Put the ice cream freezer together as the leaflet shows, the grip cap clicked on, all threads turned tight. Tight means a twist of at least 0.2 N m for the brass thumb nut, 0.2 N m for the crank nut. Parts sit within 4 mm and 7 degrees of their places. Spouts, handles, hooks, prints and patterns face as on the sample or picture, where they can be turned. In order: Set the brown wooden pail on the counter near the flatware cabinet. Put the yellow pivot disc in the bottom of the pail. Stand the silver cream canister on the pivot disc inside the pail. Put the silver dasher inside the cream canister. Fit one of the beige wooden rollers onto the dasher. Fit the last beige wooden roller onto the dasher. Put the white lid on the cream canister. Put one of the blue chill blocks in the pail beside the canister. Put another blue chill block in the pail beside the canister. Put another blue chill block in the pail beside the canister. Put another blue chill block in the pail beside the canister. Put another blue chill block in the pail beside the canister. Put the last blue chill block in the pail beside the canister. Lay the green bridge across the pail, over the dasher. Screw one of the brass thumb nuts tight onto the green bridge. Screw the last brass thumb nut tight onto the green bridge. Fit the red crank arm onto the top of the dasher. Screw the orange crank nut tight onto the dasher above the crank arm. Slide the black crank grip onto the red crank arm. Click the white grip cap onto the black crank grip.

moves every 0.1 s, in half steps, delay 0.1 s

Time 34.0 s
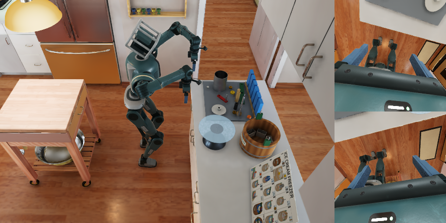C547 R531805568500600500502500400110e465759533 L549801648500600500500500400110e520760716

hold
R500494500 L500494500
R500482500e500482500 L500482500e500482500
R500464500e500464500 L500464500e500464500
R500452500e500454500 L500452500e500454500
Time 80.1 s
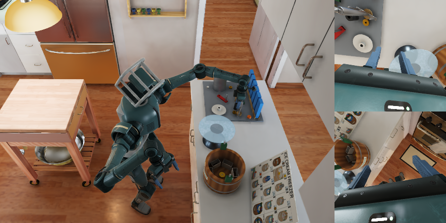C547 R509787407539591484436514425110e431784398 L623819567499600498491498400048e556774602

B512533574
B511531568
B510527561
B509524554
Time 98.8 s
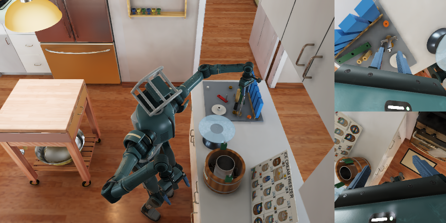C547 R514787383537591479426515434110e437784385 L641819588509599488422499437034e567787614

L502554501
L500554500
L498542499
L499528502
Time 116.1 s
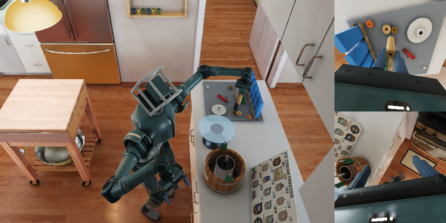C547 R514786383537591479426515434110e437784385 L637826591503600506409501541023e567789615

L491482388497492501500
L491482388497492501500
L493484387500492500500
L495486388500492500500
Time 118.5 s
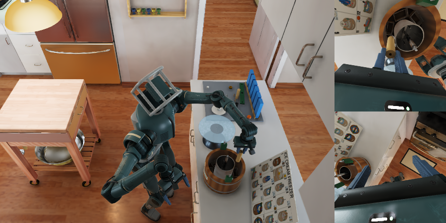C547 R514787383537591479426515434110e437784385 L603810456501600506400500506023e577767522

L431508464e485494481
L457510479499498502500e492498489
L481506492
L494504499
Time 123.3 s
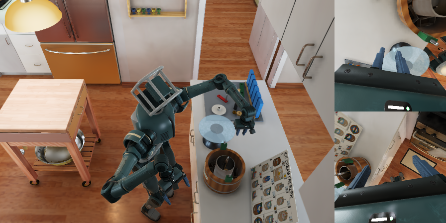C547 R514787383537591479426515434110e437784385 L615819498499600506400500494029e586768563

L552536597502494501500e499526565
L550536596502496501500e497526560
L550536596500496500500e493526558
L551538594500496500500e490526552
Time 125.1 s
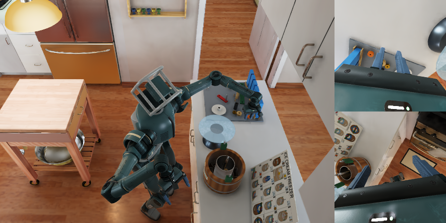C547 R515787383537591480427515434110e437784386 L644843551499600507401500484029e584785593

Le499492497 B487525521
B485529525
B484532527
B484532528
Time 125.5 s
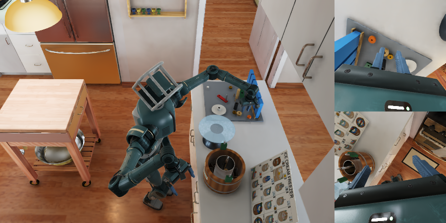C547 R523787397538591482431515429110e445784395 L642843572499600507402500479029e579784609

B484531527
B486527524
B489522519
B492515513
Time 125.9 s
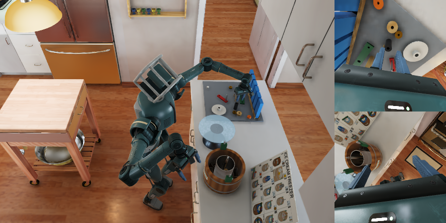C547 R533786416539591484436514424110e455784407 L637843600498600506404500471029e572784632

B496508506
hold
hold
hold
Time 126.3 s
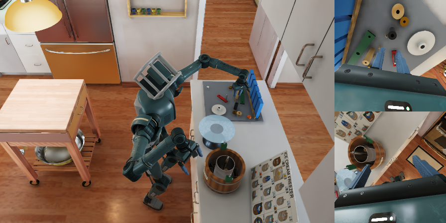C547 R535786422540591485438514423110e458784412 L635842609498600506405500469029e569784639

hold
hold
L505494512
L512488529
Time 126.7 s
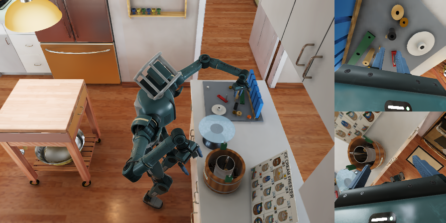C547 R535786422540591486438515423110e458784411 L635843609498600506405500469029e569784639

L521492557500498500500
L528504582500496500509
L534512596500494500500
L533516591
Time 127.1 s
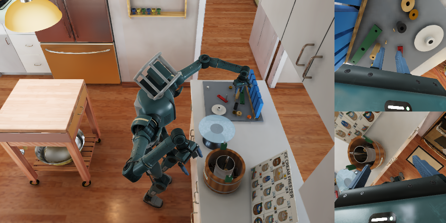C547 R535787422540591486438515423110e458784411 L639841620498600506405500467031e569785640

L524516568500498500500
L516514543
L508506518
L503502506
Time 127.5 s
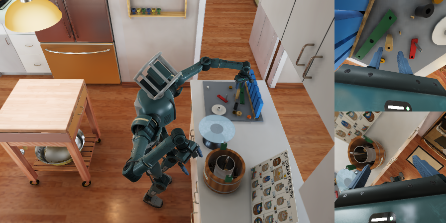C547 R535787422540591486438515423110e458784411 L645845635498600505406500465038e571788637

hold
hold
L501508498500498500500e500496500
L501518498e501498498
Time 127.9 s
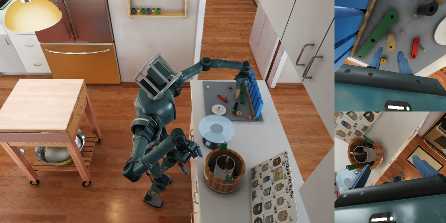C547 R535787422540591486438515423110e458784411 L645845636498600506406500465038e571789637

L501528498
L501534498
L501528498
L500520500
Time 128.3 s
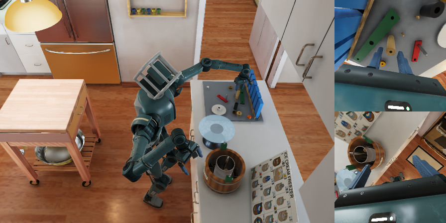C547 R535787422540591486438515423110e458784411 L646851635498600506406500465038e572790637

L498510499
hold
hold
L502500501500500500481
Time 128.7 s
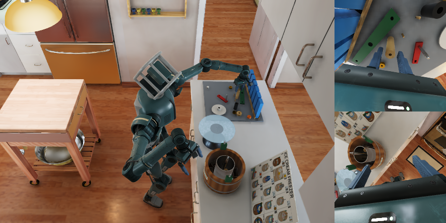C547 R535787422540591486438515423110e458784411 L645853635498600506406500465038e572791637

hold
L500500500
hold
hold
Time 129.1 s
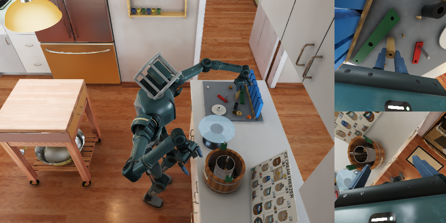C547 R535787422540591486438515423110e458784411 L646853635498600506406500465022e572791637

hold
L500484500
L500466496498498499500
L495446477499486497500
L489434453501472498500
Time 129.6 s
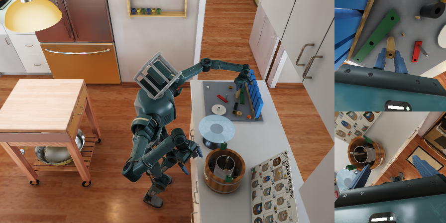C547 R535787422540591486438515423110e458784411 L646850635498600505407500464022e572790637

L484434434501462498500e492464498
L482442420499454497500
L480450416499450497500
L480454416499450497500
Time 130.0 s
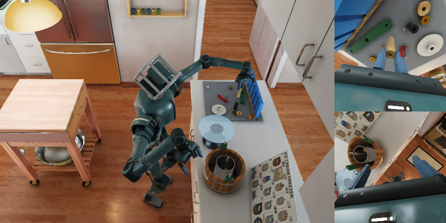C547 R535787422539591486438515423110e458784411 L642836622499600505419502441022e570783637

L481458417499450497500
L481462417498450499500e506472476
L480462416498452499500e506470472
L480462416499452497500e506474472
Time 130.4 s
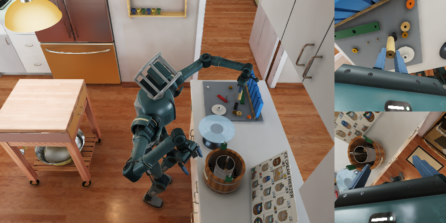C547 R535786422540591486438515423110e458784411 L638827604499600504446503416022e571778634

L480464416499450497500e508476468
L482464415498448499500e508474464
L481466417498450499500e509474459
L481466417498452499500e507474458
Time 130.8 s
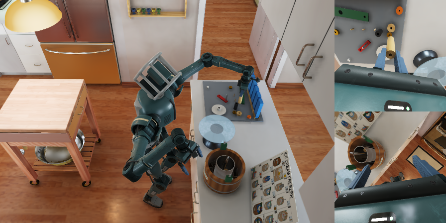C547 R535786422540591486438515423110e458784411 L633819586499600503480503402022e573772627

L480468416498450499500e506476455
L481470417499450497500e505476453
L480476419499452497500e506478451
L482480424498454499500e503482452
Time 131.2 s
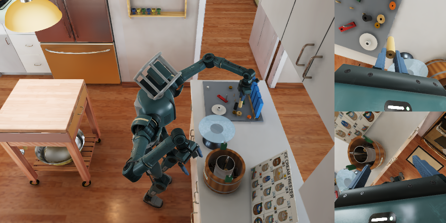C547 R535787422540591486438515423110e458784411 L629812568499600502517502401022e574766616

L486492442498464499500e504488463
L491502463498478499500
L496504482500490500500
hold
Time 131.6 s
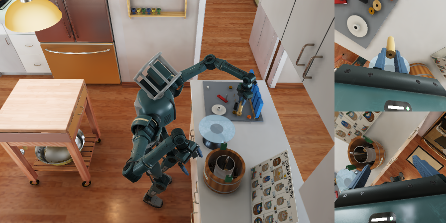C547 R535786422540591486438515423110e458784411 L626810555499600501542501409022e575763609

hold
hold
B500498500
B499494500
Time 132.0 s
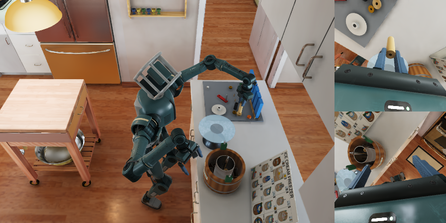C547 R535787422540591486438515423110e458784411 L626810554499600502543502410022e575764608

B498489500
B497484500
B496478500
B496474500
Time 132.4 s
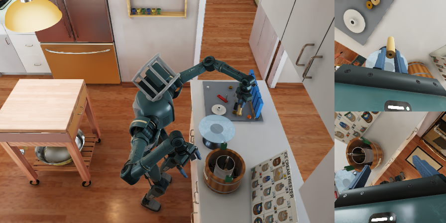C547 R532786417539591485438515423110e456784408 L623810550499600501543502410022e573764604

B495470500
B494467501
B494464501
B494464500
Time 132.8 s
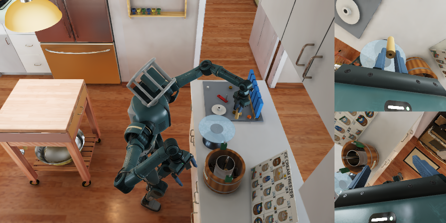C547 R526787406540591486438515423110e450784397 L616810538499600501543502410022e567764593

B494464500
B494465500
B494466501
B494469501
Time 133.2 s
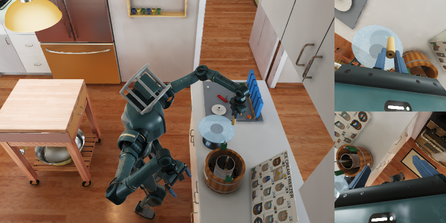C547 R518787392540591486438515423110e442784383 L608810524499600502543502410022e559764580

B495473500
B496477500
B497482500
B498487500
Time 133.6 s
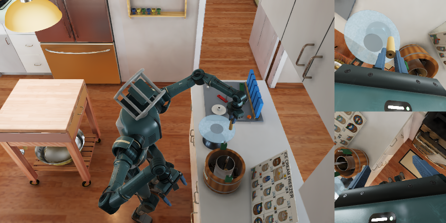C547 R512787382540591486439515422110e436784372 L602810515499600502543502410022e552764569

B499493500
hold
hold
hold
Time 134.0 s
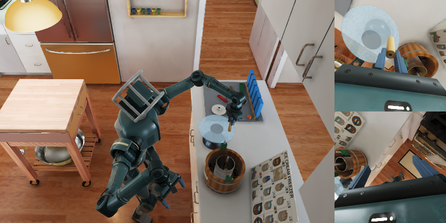C547 R511787380540591486439515422110e434784369 L601810512499600502543502410022e550764566

hold
hold
L503494490500494500500
L506488476500486500500
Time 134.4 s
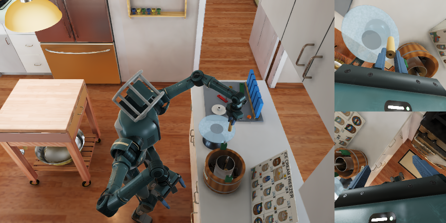C547 R511787380540591486439515423110e434784369 L601810512499600502544502410022e551764566

L509488450500476500500
L509490430498464499500
L506492421498458499500
L501494419498454499500
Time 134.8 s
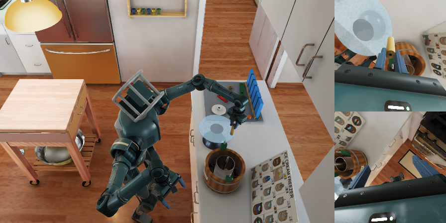C547 R511787380540591486438515423110e434784369 L603807501499600501562501421022e552763556

L494496419500454500500
L490498422501454498500e490500426
L482500424499454497500e486498433
L475500425498454499500e484502441
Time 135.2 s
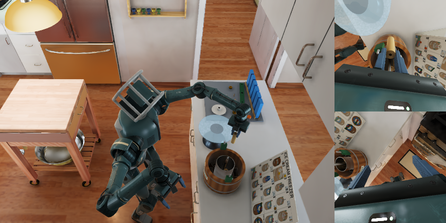C547 R511786380540591486439515423110e434784369 L601807483499600500585501447022e551764539

L469502428498454499500e486504447
L464504428498454499500e485500453
L458510431498456499500e484500462
L456514439497460501500e487498470
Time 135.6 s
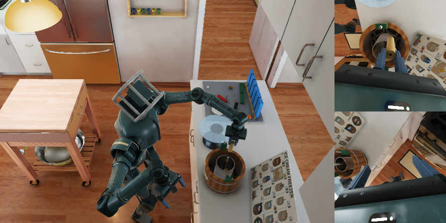C547 R511786380540591486439515422110e434784369 L594808468499600499598500479022e548765527

L467518459497472501500e492500485
L481518476500484500500e497500494
L491512491500492500500
hold
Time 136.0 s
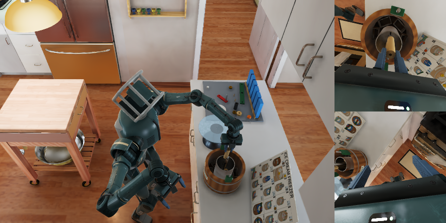C547 R511786380540591486439515422110e434784369 L588811460499600498600501497022e546765522

hold
hold
hold
L501514503500502500500
L502530505
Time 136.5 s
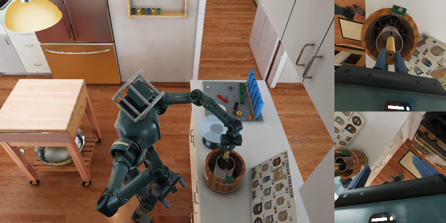C547 R511787380540591486439515423110e434784369 L588812460499600498600501498022e546765523

L502542505
L502544505
L499536502
L500526500
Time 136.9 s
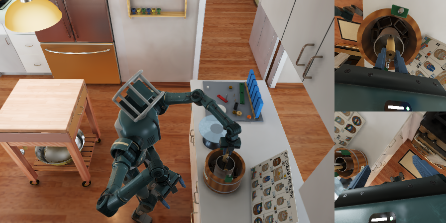C547 R511787380540591486439515423110e434784369 L588821461499600498600501497022e548767525

L499522502
L501520503
L500526504496500500500
L501534507494500499500e508502523
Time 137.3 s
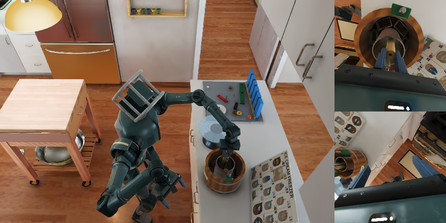C547 R511787380540591486439515423110e434784369 L588825461499600498600501497022e549768526

L500540509494500499500e507504520
L501544507e510510515
L501550503e511518508
L500552500e510520503
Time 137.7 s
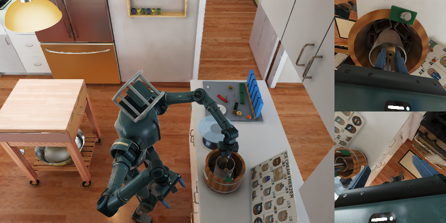C547 R511786380540591486439515422110e434784369 L588834463500600494600500497022e551770531

L499544502e506518501
L500524500e502510501
L500510500e500504500
hold
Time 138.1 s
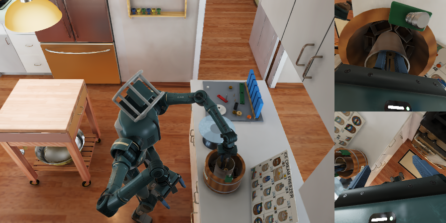C547 R511787380540591486439515423110e434784369 L588842463500600494600500497022e553774531

hold
hold
L500500500500500500507
hold
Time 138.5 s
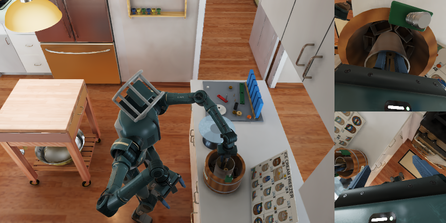C547 R511786380540591486439515422110e434784369 L588842463500600494600500497022e553774531

hold
hold
hold
hold
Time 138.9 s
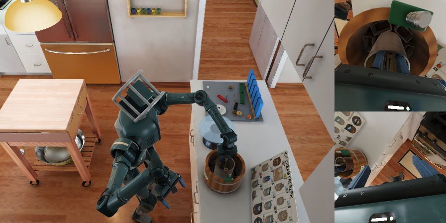C547 R511787380540591486439515423110e434784369 L588842463500600494600500497029e553774531

hold
L502484501
L504464502
L510436507500504500500
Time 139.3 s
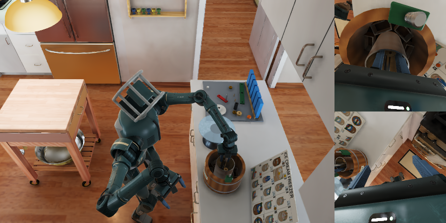C547 R511787380540591486439515423110e434784369 L588840463500600494600500497029e553773531

L516418516500508500500
L535414535500514500500
L548428554500520500500e497482519
L557452572501526498500e502488530
